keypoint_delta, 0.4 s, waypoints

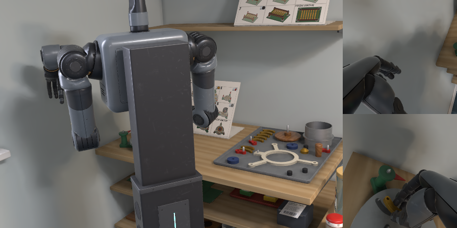R -198 643 1887, -1 100 -1, -47 0 88, 9, tips 16 32 124, 24 56 125, 6 57 125, -14 43 56. L -488 384 1629, 0 100 0, 35 0 -94, 96, tips 17 13 122, 29 -106 123, 6 -107 125, -18 -107 121. Base. Camera 1530, -2 29 96, 100 7 0

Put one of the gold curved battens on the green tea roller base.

R491510499494500509502500494t502513495i500494497m500493497r500500500 L500499499 B500500500
